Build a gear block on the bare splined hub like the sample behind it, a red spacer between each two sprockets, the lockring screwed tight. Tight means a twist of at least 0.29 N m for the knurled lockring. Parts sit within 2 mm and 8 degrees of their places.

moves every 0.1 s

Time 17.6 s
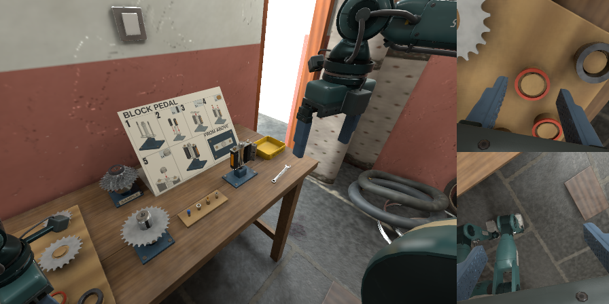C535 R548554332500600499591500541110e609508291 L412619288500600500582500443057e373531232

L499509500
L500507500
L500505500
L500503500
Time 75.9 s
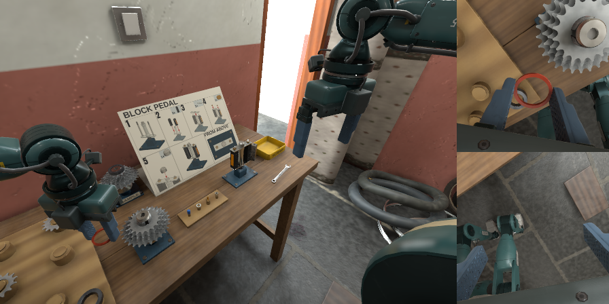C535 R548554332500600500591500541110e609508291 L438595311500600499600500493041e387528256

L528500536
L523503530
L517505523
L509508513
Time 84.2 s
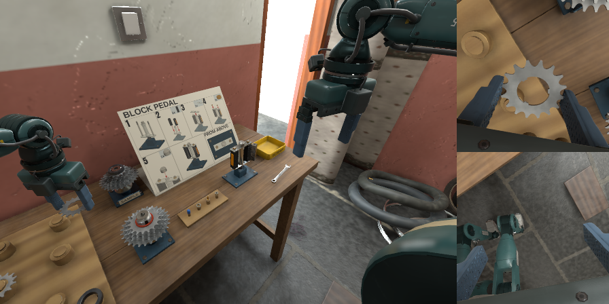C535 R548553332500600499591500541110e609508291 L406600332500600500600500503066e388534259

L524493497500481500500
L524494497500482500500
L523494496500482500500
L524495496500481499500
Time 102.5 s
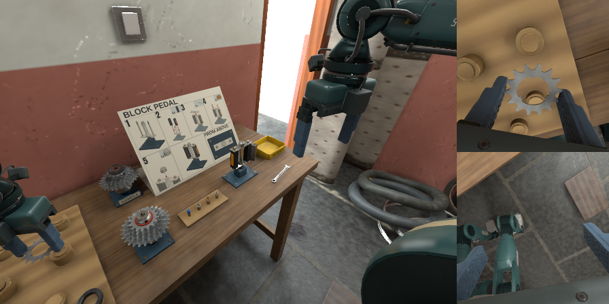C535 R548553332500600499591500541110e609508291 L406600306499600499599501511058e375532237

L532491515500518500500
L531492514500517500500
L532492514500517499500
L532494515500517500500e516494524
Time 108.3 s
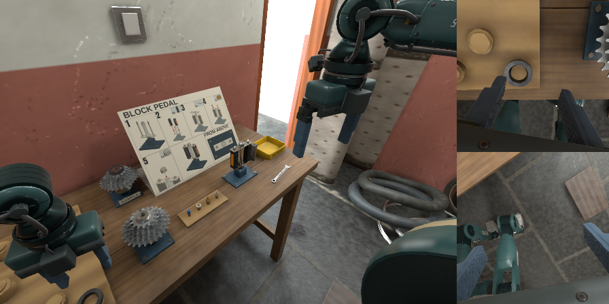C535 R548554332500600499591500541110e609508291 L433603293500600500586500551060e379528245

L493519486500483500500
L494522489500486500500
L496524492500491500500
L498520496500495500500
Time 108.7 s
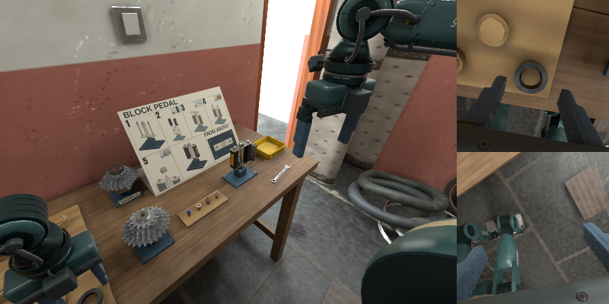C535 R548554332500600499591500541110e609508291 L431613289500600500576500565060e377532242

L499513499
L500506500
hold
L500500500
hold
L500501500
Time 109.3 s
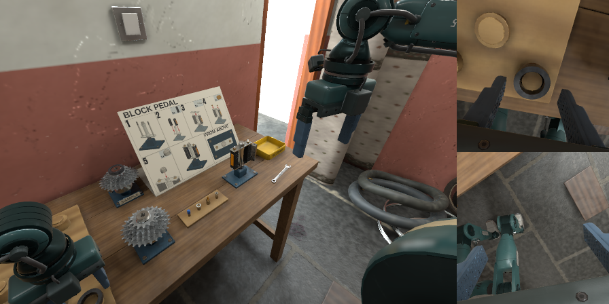C535 R548554332500600499591500541110e609508291 L431615289500600500575500566060e377534242

L500505500
L500510499
L500512499
L500510500
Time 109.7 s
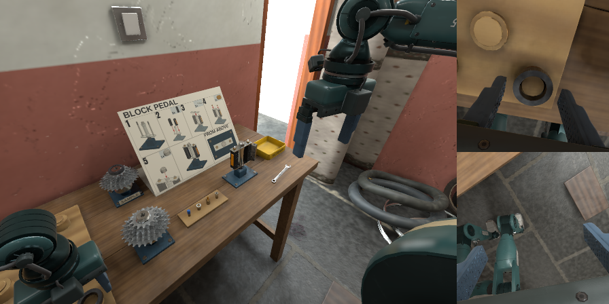C535 R548554332500600499591500541110e609508291 L431619288500600500575500566060e377536243

L500507500
L500505500
L500503500
L500501500500500501500
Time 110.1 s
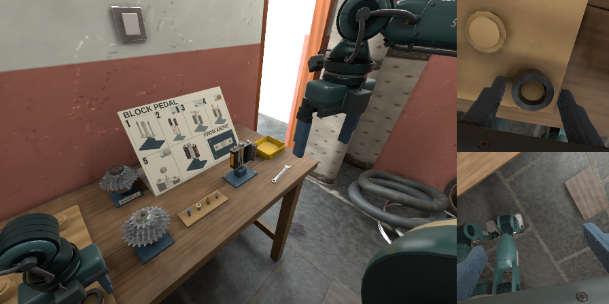C535 R548554332500600499591500541110e609508291 L431621288500600500575500566060e377537243

hold
L500500500500500500460
L500500500500500500460
L500500500500500500460
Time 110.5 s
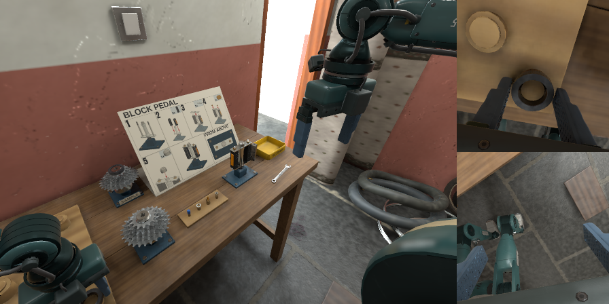C535 R548554332500600499591500541110e609508291 L431621288500600500575501566045e377537244

L500500500500500500460
L500500500500500500490
L500500500500500500490
L500498500500500500490
L500493500
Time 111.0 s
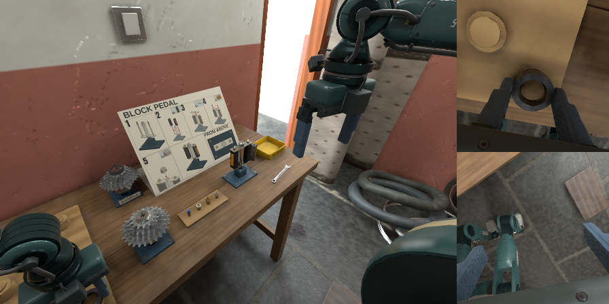C535 R548554332500600499591500541110e609508291 L431621288500600500575501566044e377537244

L500486500e500490498
L502476502500495500500e501485498
L503468505500489500500e501483498
L505466509500485500500e503484501
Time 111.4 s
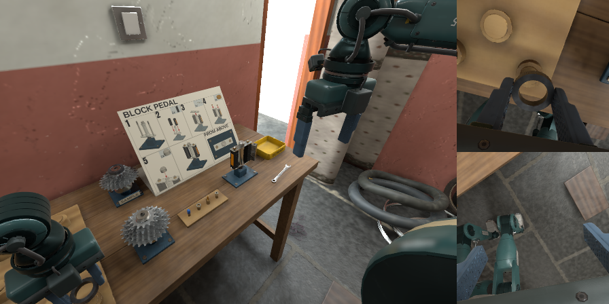C535 R548553332500600499591500541110e609508291 L432609290500600500568500574044e377532243

L506469513500482499500e506486506
L508474515500481499500e508487509
L509478517500482500500
L510482519500482500500
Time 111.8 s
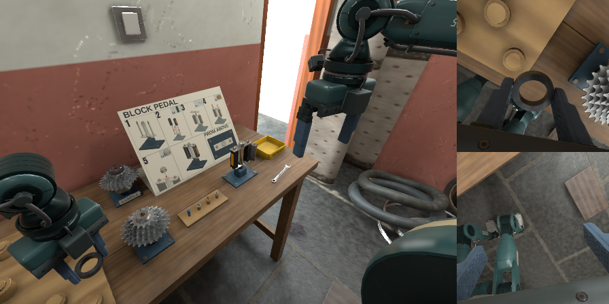C535 R548553332500600499591500541110e609508291 L435599296500600500547500588044e381526246

L510486521500481500500
L511490523500481500500
L511492524501481500500
L512495524501481500500
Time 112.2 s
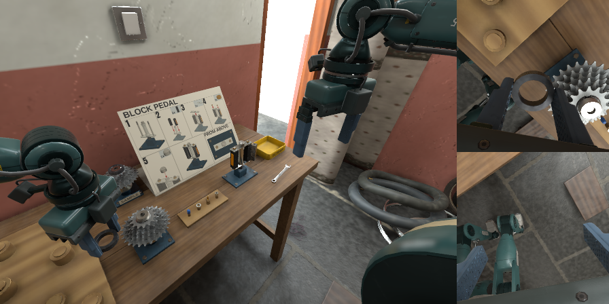C535 R548553332500600499591500541110e609508291 L440594307500600500517500599044e387523254

L513497525500482500500
L514499528500482500500
L514500529501482500500
L514502529501484500500
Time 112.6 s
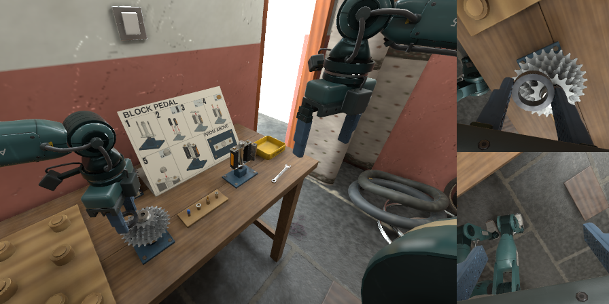C535 R548553332500600499591500541110e609508291 L446594319500600500489500599044e395523263

L513504527501488499500
L509507518500494499500
L504509508500498500500
L500506502
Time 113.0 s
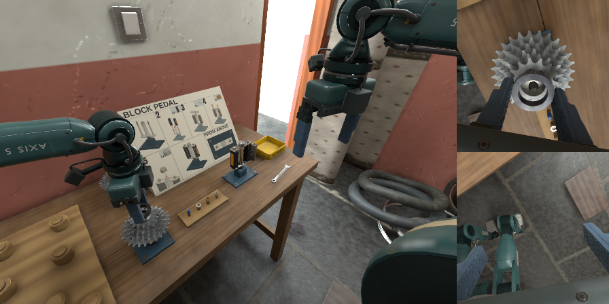C535 R548553332500600499591500541110e609508291 L450597325500600499481501598044e402526269

L500502500
hold
hold
hold
L500502500
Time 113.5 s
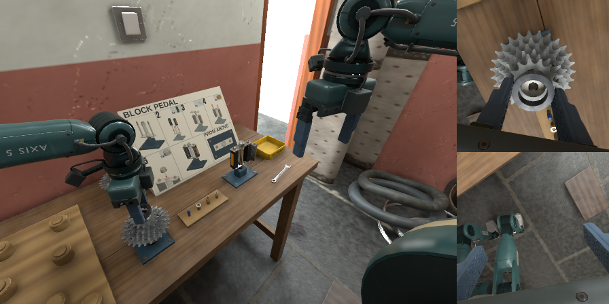C535 R548553332500600499591500541110e609508291 L450598325500600500481500598044e402526269

L500504500
L500505500
L500506500
L500506500
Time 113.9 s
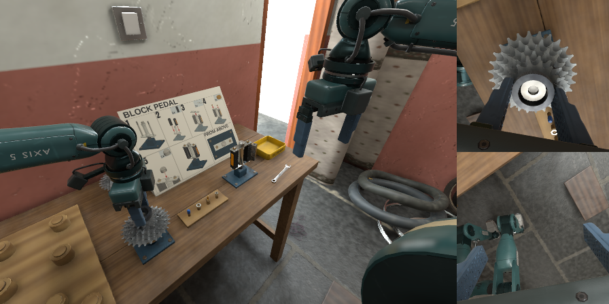C535 R548553332500600499591500541110e609508291 L450600325500600500481500598044e402527269

L500505500
hold
L500502500
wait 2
L500502500500522500500
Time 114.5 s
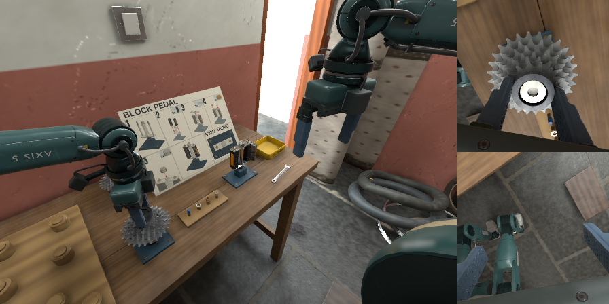C535 R548553332500600499591500541110e609508291 L450601326500600500481500598044e402528270

L500502500500544500500
L500502500500552500500
L500502500500553500500
L500502500500553501500e500504501
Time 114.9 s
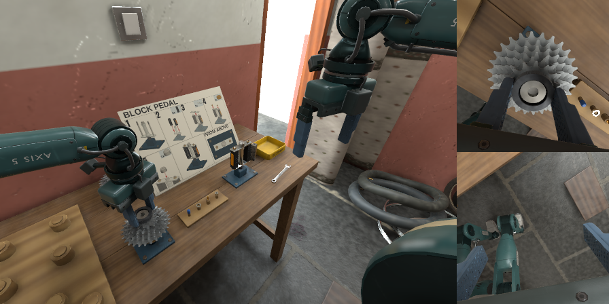C535 R548553332500600499591500541110e609508291 L450601325500600500550500587044e401530270

L500502500500553501500
L500502501500553500500
L500502501499554500500
L500502501499554501500
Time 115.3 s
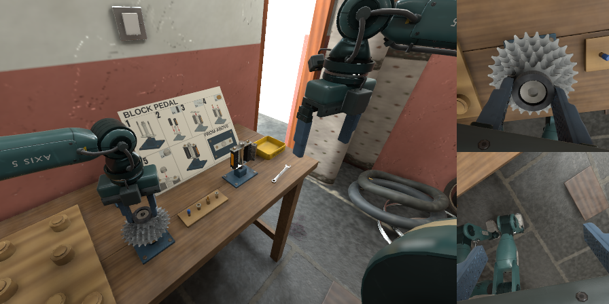C535 R548553332500600500591500541110e609508291 L450601325500600500597500525044e400532270

L500502501500553501500
L501502501500553500500e500501500
L501502501500553500500
L501502501500553500500
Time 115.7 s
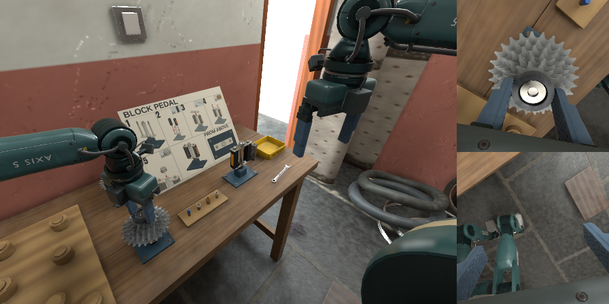C535 R548553332500600499591500541110e609508291 L449600325500600500586500449044e400533270

L501502501500554500500
L501502501500554500500
L501502501500553500500
L502502500500553500500
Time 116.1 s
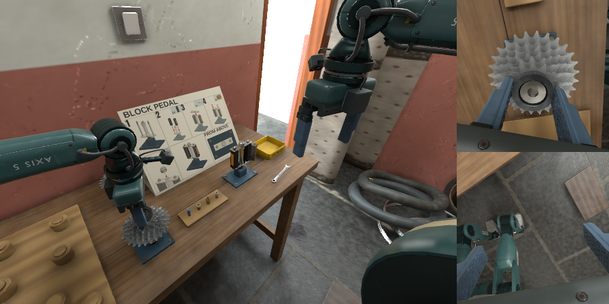C535 R548553332500600500591500541110e609508291 L449601326500600500524500403044e400535269

L502502500500553500500
L502502500500554500500
L502502500499553500500
L502502500499554500500e501502501
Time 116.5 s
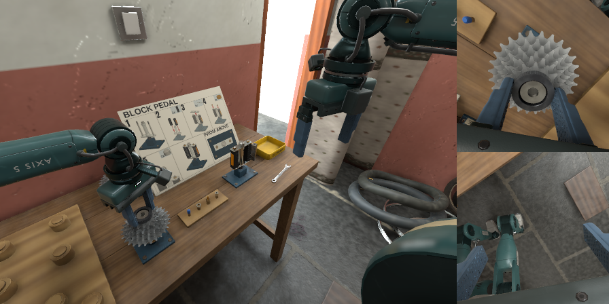C535 R548553332500600499591500541110e609508291 L449601326500600500447500415044e399536269

L501502499499553500500
L501502499499553500500
L501502499499553500500
L501502499499554500500
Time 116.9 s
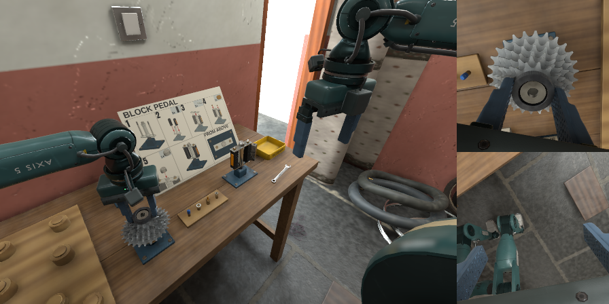C535 R548554332500600499591500541110e609508291 L449601326500600500403501478044e399538269

L501502499499550501500
L501502499500532501500
hold
hold
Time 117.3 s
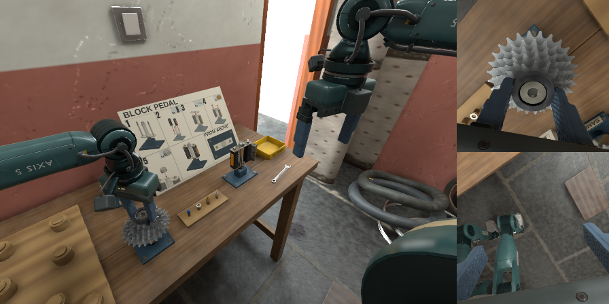C535 R548554332500600499591500541110e609508291 L450601326500600501403500524044e399538269

L501502499499501500500
hold
hold
L500500500500500500500
hold
hold
hold
L500500500500500500510
L500500500500500500509
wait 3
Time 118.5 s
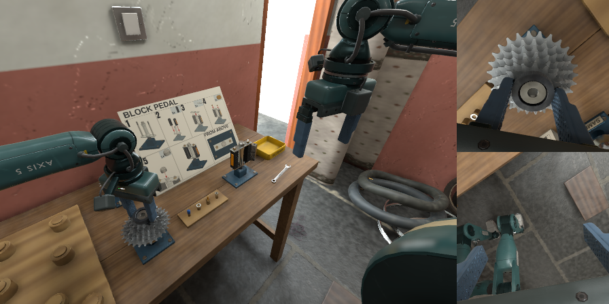C535 R548554332500600499591500541110e609508291 L449601326500600500403500525050e399538269

hold
L500500500500499500500
L500501500500482500500
L500502499500461500500
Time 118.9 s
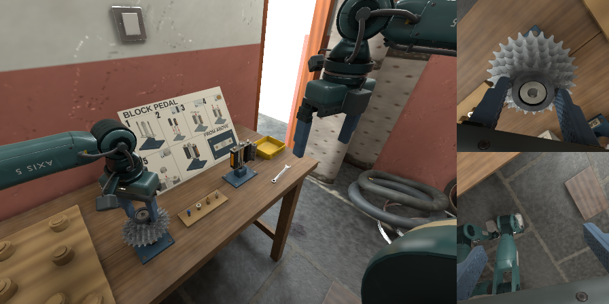C535 R548554332500600499591500541110e609508291 L449601326500600500401500514053e399538269

L501502499500450500500
L501500500500448499500
L500499500500447499500
L499499500500447500500
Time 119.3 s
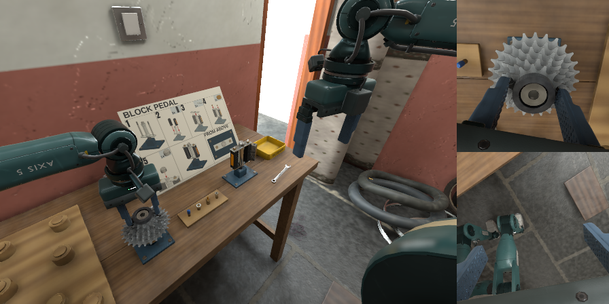C535 R548554332500600499591500541110e609508291 L450601325501600500419500441053e399538269

L500500500500448500500
L500500500501448500500e500496500
L500500500501447500500
L500500500500447499500
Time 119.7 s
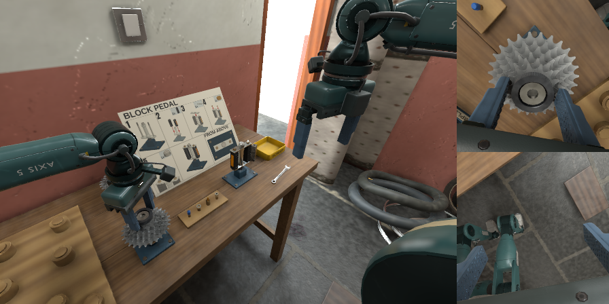C535 R548554332500600499591500541110e609508291 L450602325500600500485500401053e399538269

L500500500500447499500
L500499500501448500500e501495500
L500499500501447500500
L500499500500448500500
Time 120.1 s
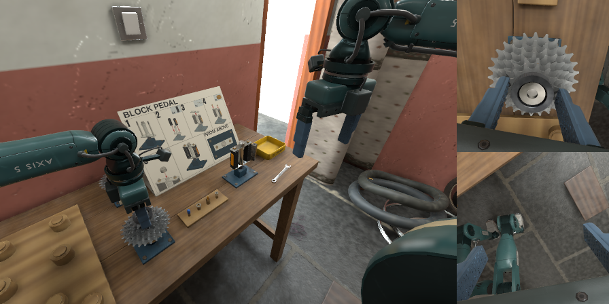C535 R548553332500600499591500541110e609508291 L450601325500600501561501420053e399536269

L500500500500447499500
L500500500500448500500
L500500500500447500500
L500499500501447500500e501494500
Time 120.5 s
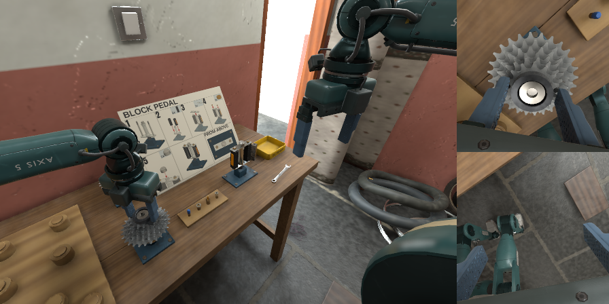C535 R548553332500600499591500541110e609508291 L450601325500600500599500488053e400535270

L500499500501448500500
L500500500500447500500
L500500500500447499500
L500500500500447499500
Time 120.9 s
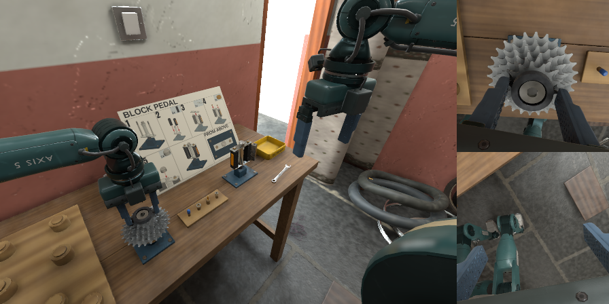C535 R548553332500600499591500541110e609508291 L450601325500600500578500562053e400533270

L500500500500447500500
L500499500500448500500
L500499500501447500500e502491500
L500500500501449500500
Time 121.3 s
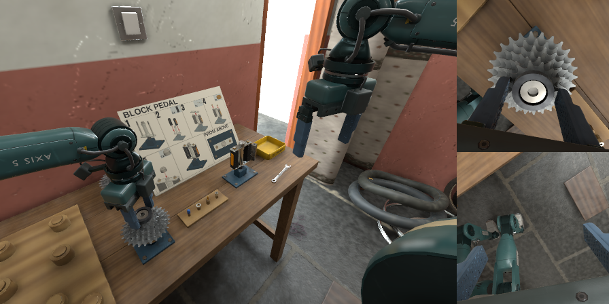C535 R548553332500600499591500541110e609508291 L450600325500600500510500599053e401531269

L500500500500465500500
hold
L500500500500498500500
L500500500500500500460
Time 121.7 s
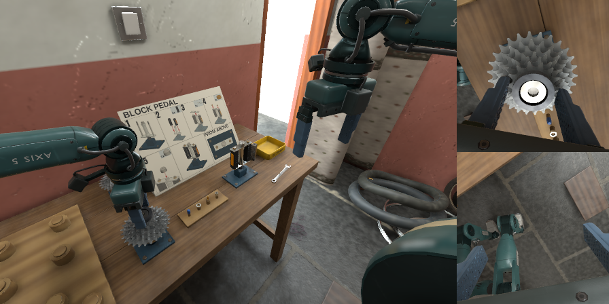C535 R548553332500600499591500541110e609508291 L450600325500600500479500598053e401530270

L500500500500500500460
L500500500500500500460
hold
hold
L500500500500500500460
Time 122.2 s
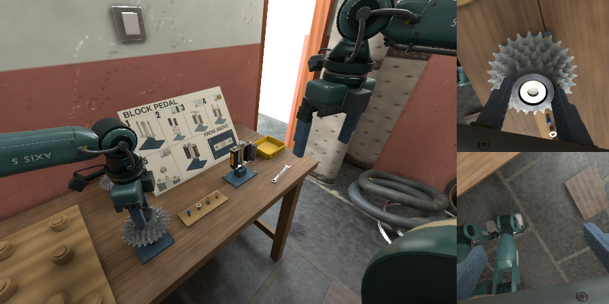C535 R548553332500600499591500541110e609508291 L450600325500600500479500598045e401530270

L500500500500501500490
L500500500500518500490
L500500500499539500490
L500500500499550500500
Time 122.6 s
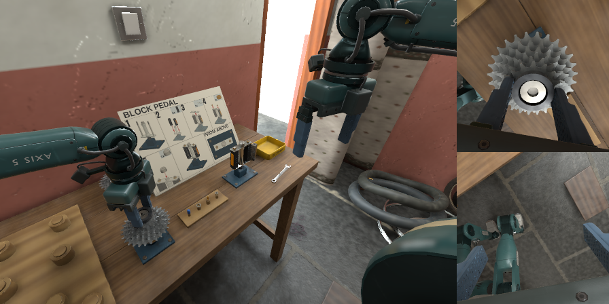C535 R548553332500600499591500541110e609508291 L450600325500600500517500598044e401531270

L500500500500552500500
L500500500500552500500
L500500500499553501500
L500500500500552501500
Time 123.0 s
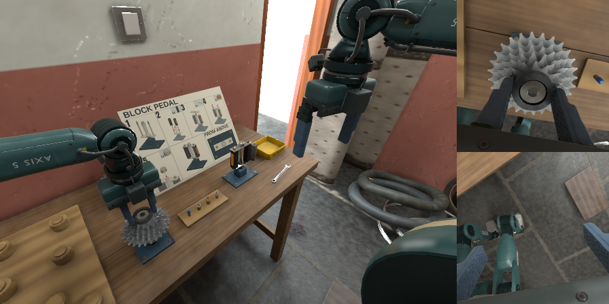C535 R548553332500600499591500541110e609508291 L450600325500600500582500557044e400533269

L500500500500552501500
L500500500499552501500
L500500501499553501500
L501500501500553501500
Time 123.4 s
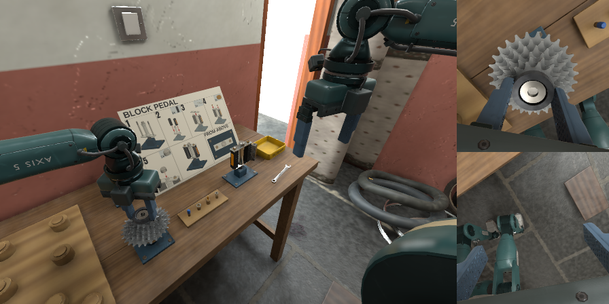C535 R548553332500600499591500541110e609508291 L449600325500600500598500482044e400535269

L501500501500553501500e500501500
L501500501500553500500
L501500500500553500500
L501500500500553500500
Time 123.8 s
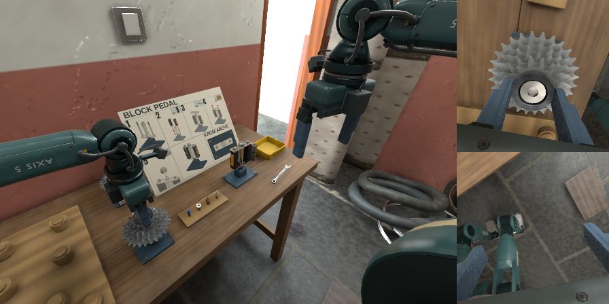C535 R548554332500600499591500541110e609508291 L449601325500600500556500417044e400536269

L501500500500553500500
L501501500500553500500
L501501500500552500500
L501501500500552500500e501500501
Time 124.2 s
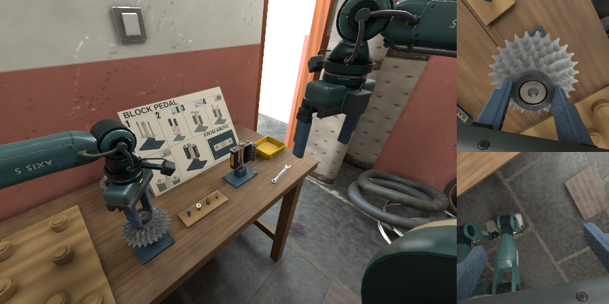C535 R548554332500600499591500541110e609508291 L449601326500600500480500402044e399538269

L501501500500553500500
L501501500500553500500
L501501500499553500500
L501501499499553501500
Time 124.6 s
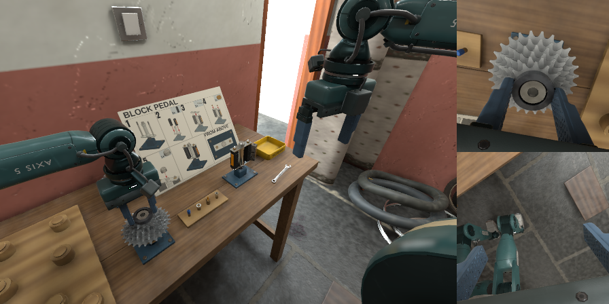C535 R548554332500600499591500541110e609508291 L449601326501600500416501445044e399538269

L501501499500553501500
L501501499499553501500
L501501499499551501500
L501501499499535501500
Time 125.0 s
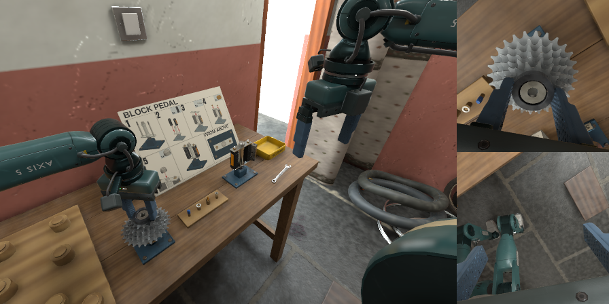C535 R548554332500600499591500541110e609508291 L450601326501600500401501517044e399539269

hold
L501501499500503500500
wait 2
L500500500500500500500
hold
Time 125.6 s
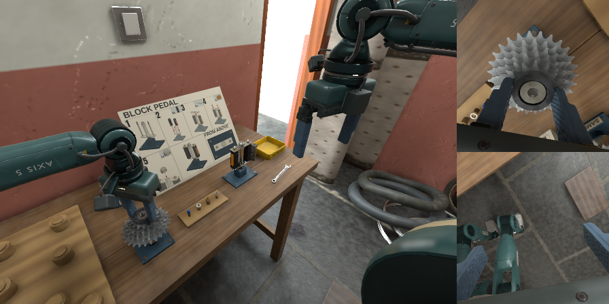C535 R548554332500600499591500541110e609508291 L450601326501600500403500524044e399539269

hold
hold
L500500500500500500510
L500500500500500500509
hold
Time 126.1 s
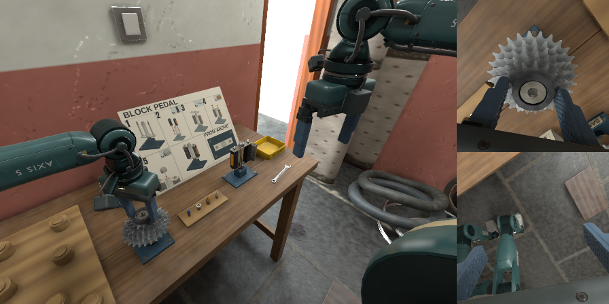C535 R548554332500600499591500541110e609508291 L450601326501600500403500524053e399539269

hold
L500500500500499500500
L500500500500485500500
L500500499500465500500
L500500499500452500500
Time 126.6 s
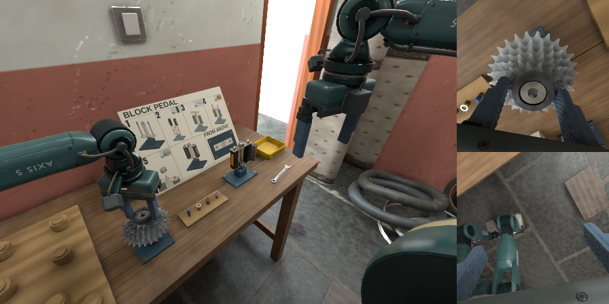C535 R548554332500600499591500541110e609508291 L450601325500600500400500499053e399539269

L500500500500447500500
L500500500500447500500
L500500500500447499500
L500500500501447499500
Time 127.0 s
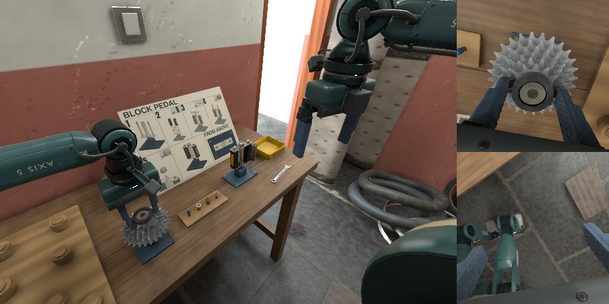C535 R548554332500600499591500541110e609508291 L450601325500600500431500428053e399539269

L500500500501448500500
L500500500500447500500e501494500
L500500500500447500500
L500499500500447499500
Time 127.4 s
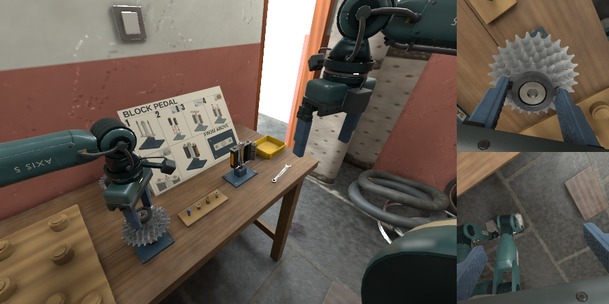C535 R548553332500600499591500541110e609507291 L449600325500600500503500400053e399537269

L500499500501448499500
L500500501501448500500
L500500500500448500500
L500500500500448500500
